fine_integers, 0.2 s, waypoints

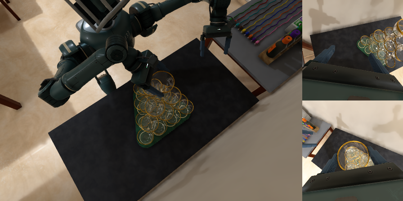R 482 -9 483, 55 44 -71, 63 -78 1, 87. L 468 321 363, 55 -33 -77, -51 -86 1, 104. Base. Camera 665 -207 1044, -26 21 -94, 61 79 1
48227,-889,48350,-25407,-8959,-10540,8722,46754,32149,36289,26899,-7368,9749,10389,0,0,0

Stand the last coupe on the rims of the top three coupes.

48148,-961,44730,-25425,-8821,-10569,8158,46764,32148,36290,26887,-7487,9674,10389,-60,7,-2
